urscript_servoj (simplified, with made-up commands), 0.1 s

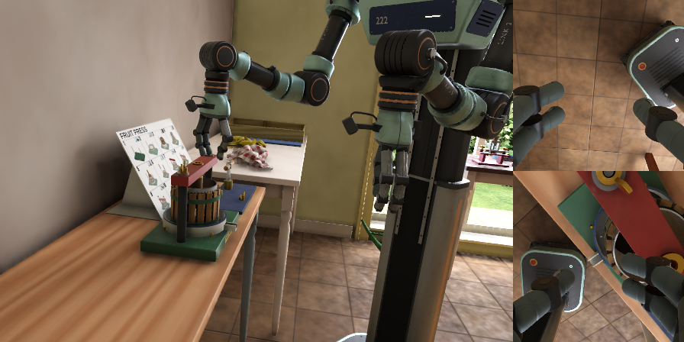R joints 18 1 90 1 -107 80, 514 -250 1026, 0 0 -100, 17 -98 0, 38, tips 0 -28 145, 12 26 146, -12 27 146. L joints 7 -5 106 -6 -113 45, 445 210 1040, 0 1 -100, -68 -73 0, 56, tips 0 38 145, 12 -36 147, -12 -36 147. Torso joints 945. Base. Camera 996 570 1228, -59 -77 -25, -80 59 7
right: servoj([0.3095, 0.0224, 1.5647, 0.0173, -1.8639, 1.3947])
right: rq_move(178)
right: set_thumb([0.000, -0.028, 0.145])
right: set_index([0.012, 0.026, 0.146])
right: set_middle([-0.012, 0.027, 0.146])
left: servoj([0.1157, -0.0952, 1.8562, -0.1052, -1.9672, 0.7920])
left: rq_move(141)
left: set_thumb([0.000, 0.038, 0.145])
left: set_index([0.012, -0.036, 0.147])
left: set_middle([-0.012, -0.036, 0.147])
set_torso([0.945])
set_base([0.000, 0.000, 0.0000])

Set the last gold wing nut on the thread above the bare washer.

right: servoj([0.3323, 0.0401, 1.5136, 0.0392, -1.8421, 1.3939])
right: set_index([0.012, 0.027, 0.146])
left: servoj([0.1390, -0.1168, 1.8190, -0.1332, -1.9588, 0.7883])
left: rq_move(140)
set_base([-0.021, 0.022, 0.0074])
